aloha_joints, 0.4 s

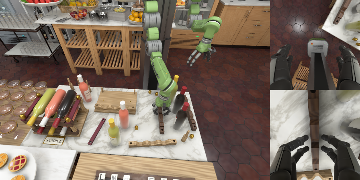R joints 13 24 7 58 146 107 67, 557 -305 47, 0 0 -100, 41 91 0, 34, tips 18 -25 146, 18 25 147, -18 25 146, -18 -26 146. L joints -23 -41 85 69 119 149 -128, 383 70 238, 0 0 -100, 0 -100 0, 126, tips 18 74 147, 18 -74 147, -18 -74 147, -18 74 147. Torso joints 840. Base. Camera 976 -662 809, -64 26 -73, 37 93 0
[-0.401, -0.721, 1.487, 1.208, 2.078, 2.599, -2.233, 1.00, 0.018, 0.074, 0.147, 0.018, -0.074, 0.147, -0.018, -0.074, 0.147, -0.018, 0.074, 0.147, 0.223, 0.414, 0.118, 1.008, 2.547, 1.870, 1.172, 0.27, 0.018, -0.025, 0.146, 0.018, 0.025, 0.147, -0.018, 0.025, 0.146, -0.018, -0.026, 0.146, 0.840, 0.000, 0.000, 0.000]

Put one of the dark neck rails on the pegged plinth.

[-0.401, -0.722, 1.487, 1.209, 2.078, 2.600, -2.233, 1.00, 0.018, 0.074, 0.147, 0.018, -0.074, 0.147, -0.018, -0.074, 0.147, -0.018, 0.074, 0.147, 0.222, 0.432, 0.087, 0.974, 2.580, 1.802, 1.206, 0.05, 0.019, -0.016, 0.144, 0.018, 0.012, 0.143, -0.018, 0.012, 0.142, -0.018, -0.012, 0.142, 0.840, 0.000, 0.000, 0.000]
